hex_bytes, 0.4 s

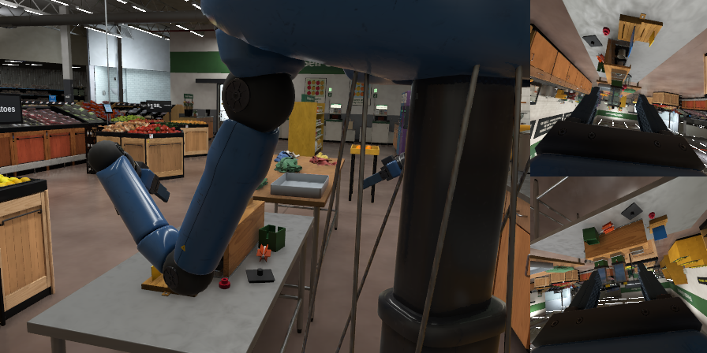R 352 248 1318, -73 54 41, -49 0 -87, 64. L -296 247 1051, 23 55 80, -96 -1 28, 65. Base. Camera 634, 0 18 98, 100 -3 0

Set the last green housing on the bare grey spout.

8008008008008008005118008008008008008005008086E4845
